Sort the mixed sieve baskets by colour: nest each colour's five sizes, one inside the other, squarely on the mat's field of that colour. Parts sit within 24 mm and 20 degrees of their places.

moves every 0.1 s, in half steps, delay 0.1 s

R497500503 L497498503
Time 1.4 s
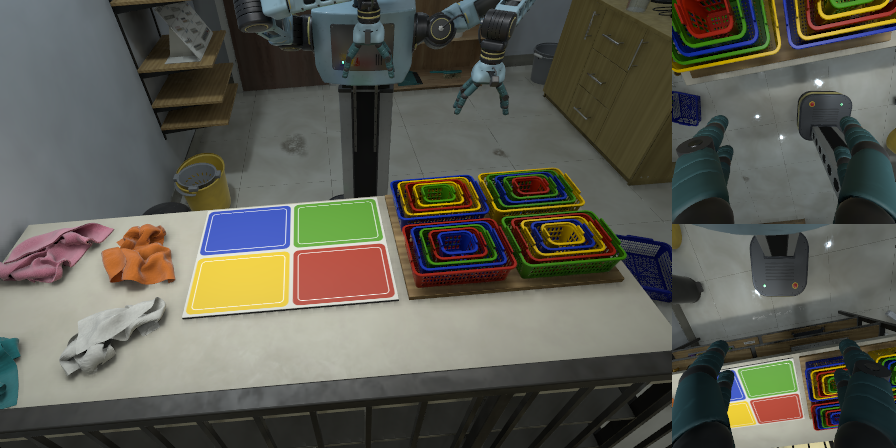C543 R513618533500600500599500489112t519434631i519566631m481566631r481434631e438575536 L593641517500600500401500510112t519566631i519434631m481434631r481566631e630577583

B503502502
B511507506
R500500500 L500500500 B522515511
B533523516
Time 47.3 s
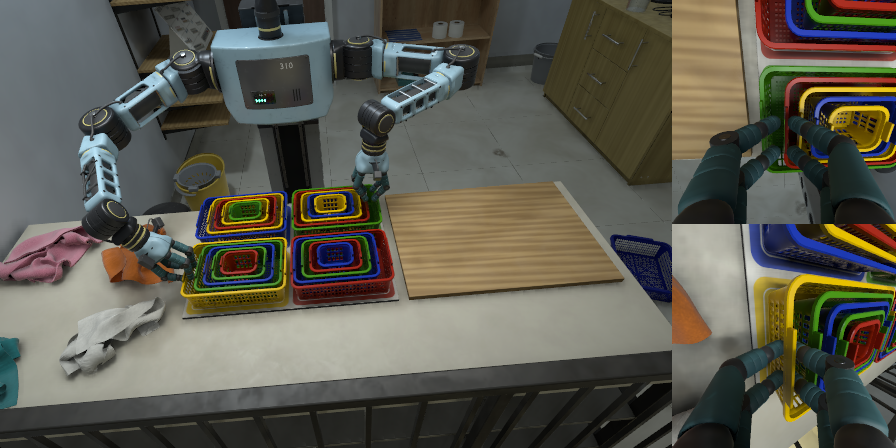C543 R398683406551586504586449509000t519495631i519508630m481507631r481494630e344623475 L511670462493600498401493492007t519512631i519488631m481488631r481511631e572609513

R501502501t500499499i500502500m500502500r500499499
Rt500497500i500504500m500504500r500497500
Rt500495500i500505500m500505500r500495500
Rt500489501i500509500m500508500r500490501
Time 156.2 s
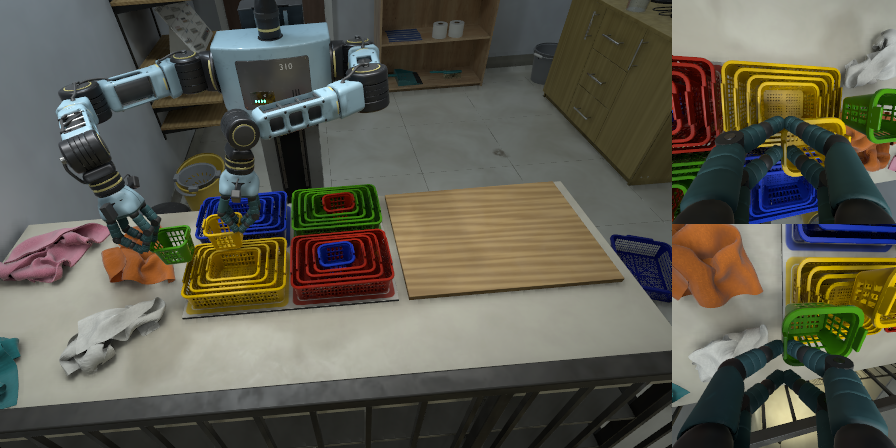C543 R385651402522596481597479508000t519494631i519508631m481505630r481494630e337607480 L435652413482596479402480492000t519507631i519493630m481492631r481509632e509599467

Ri500479489
hold
hold
hold
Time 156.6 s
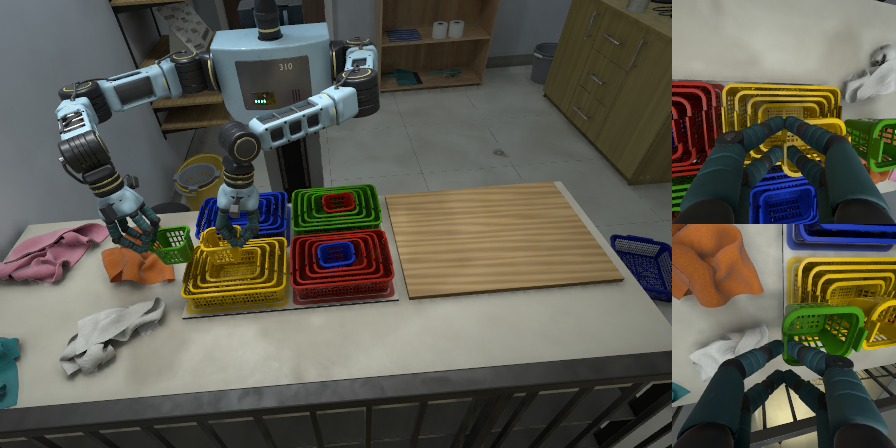C543 R385651401522596481598479508000t519494631i519508631m481505630r481494630e337607480 L436653406482596478402480492000t519507631i519493630m481492631r481509632e505601467

hold
hold
L503524500499502501500
L503550500
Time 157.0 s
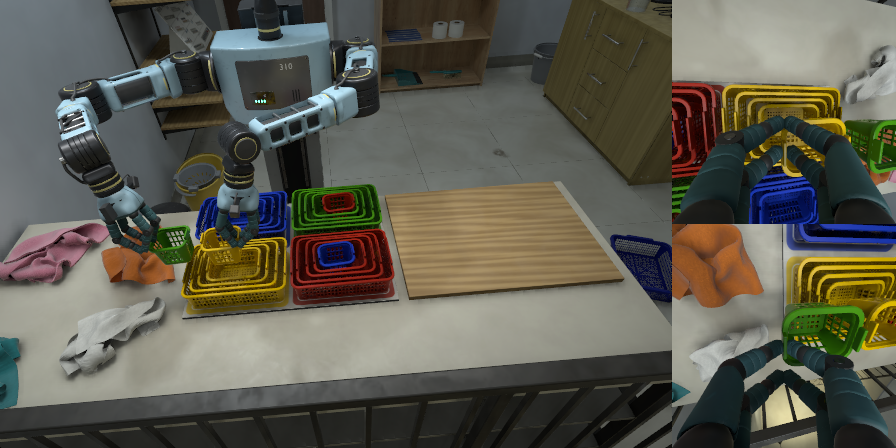C543 R385651401522596481598479508000t519494631i519508631m481505630r481494630e337607480 L436653405482596478402480492000t519507631i519493630m481492631r481509632e505601467

L503576500500502500500
L501588501500502497500
L500584503500502489500
L498572504501500483500
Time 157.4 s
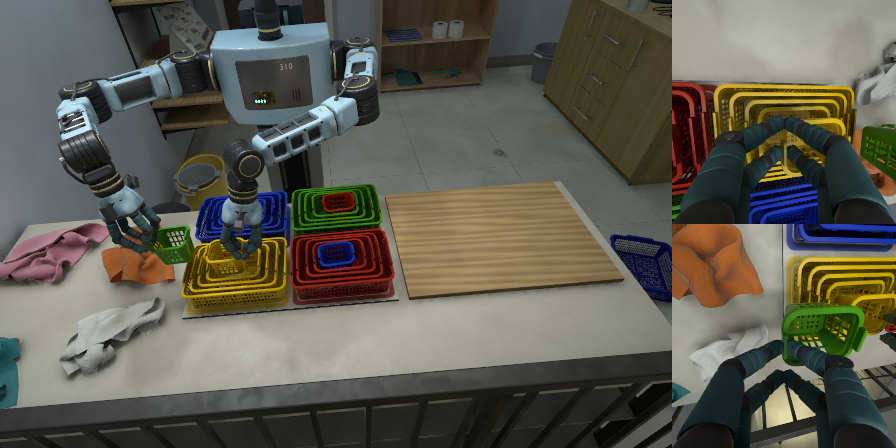C543 R385651401522596481598479508000t519494631i519508631m481505630r481494630e337607480 L436665405482596478402480493000t519507631i519493630m481492631r481509632e504606467

L497556503501500475500
L497542503501500472500m500505498
L498526504501500477500t500501499i500500499m500502498r500497498
Lt500505500i500496500m500497499r500502499
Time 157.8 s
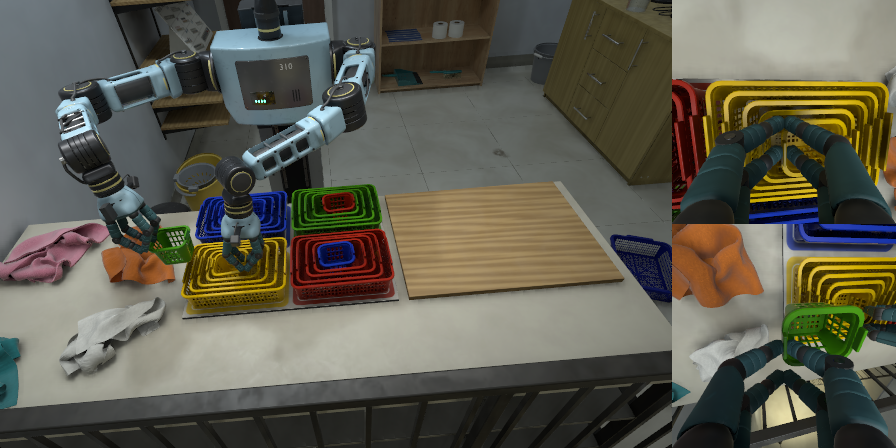C543 R385651402522596481598479508000t519494631i519508631m481505630r481494630e337607480 L435674405494598479401493493000t519507631i519493630m481492631r481509632e497610467

Lt500507501i500493501m500494500r500505500
Lt500506501i500493501m500494500r500506500
hold
Lm500498500
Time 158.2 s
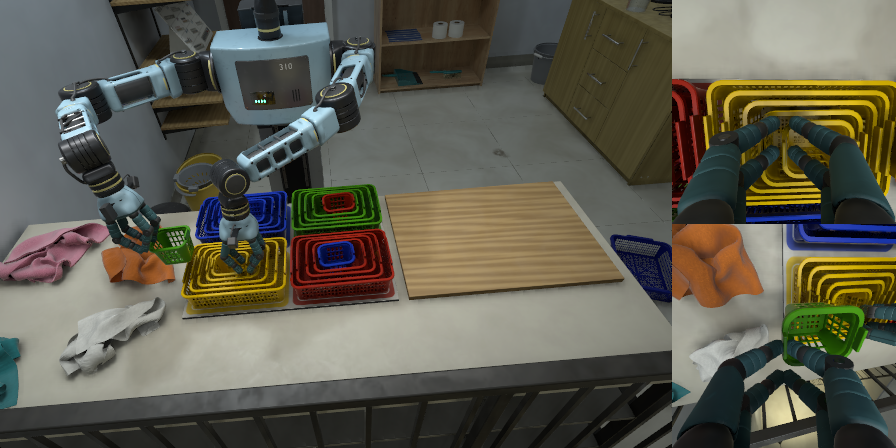C543 R385651402522596481598479508000t519494631i519508631m481505630r481494630e338607480 L435675405498598479400497493010t519513631i519487631m481486631r481513631e493610468

Lr500501500
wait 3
L506492503500500494500
L508486503500500489500
L511484503501500477500
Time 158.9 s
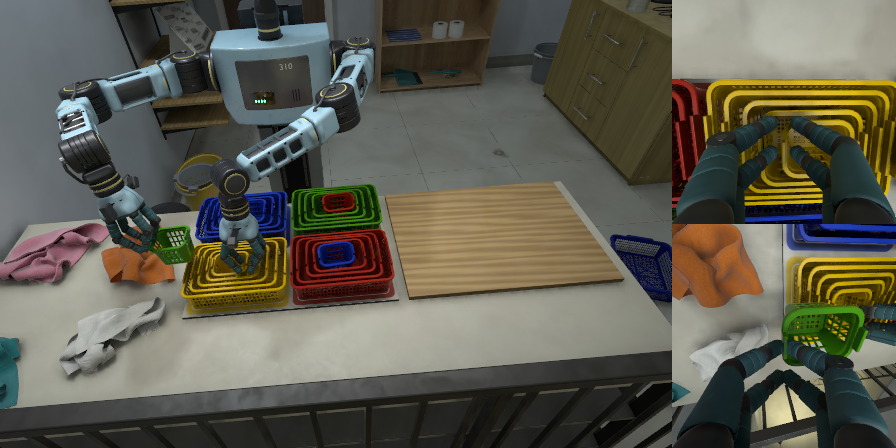C543 R385651401522596481598479508000t519494631i519508631m481505630r481494630e337607480 L435675405499598479400497493012t519514631i519486631m481485631r481515631e493610468

L514484503501500472500
L520488503502500476500
L524488505500500486500
L522474506500500500500
